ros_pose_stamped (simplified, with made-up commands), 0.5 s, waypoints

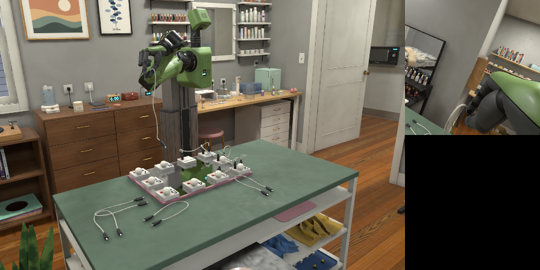R 411 -716 1285, 16 -49 -86, -16 -87 47, 0, tips 14 35 124, 16 57 126, 7 44 66, -10 42 59. Base. Camera 1378 -1555 1415, -61 74 -29, 77 63 -2
pose: {position: {x: 0.4115, y: -0.7157, z: 1.2846}, orientation: {x: 0.962, y: -0.055, z: 0.099, w: 0.248}}
gripper: {position: 0.0004}
thumb: {thumb_x: 0.0140, thumb_y: 0.0352, thumb_z: 0.1242}
index: {index_x: 0.0162, index_y: 0.0573, index_z: 0.1262}
middle: {middle_x: 0.0068, middle_y: 0.0438, middle_z: 0.0658}
ring: {ring_x: -0.0098, ring_y: 0.0419, ring_z: 0.0587}
base: {forward: 0.0000, left: 0.0000, turn_left: 0.000}

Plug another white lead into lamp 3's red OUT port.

pose: {position: {x: 0.4321, y: -0.6972, z: 1.1243}, orientation: {x: 0.984, y: -0.008, z: -0.029, w: 0.174}}
gripper: {position: 0.0002}
thumb: {thumb_x: 0.0152, thumb_y: 0.0430, thumb_z: 0.1218}
index: {index_x: 0.0171, index_y: 0.0499, index_z: 0.1240}
middle: {middle_x: 0.0068, middle_y: 0.0443, middle_z: 0.0653}
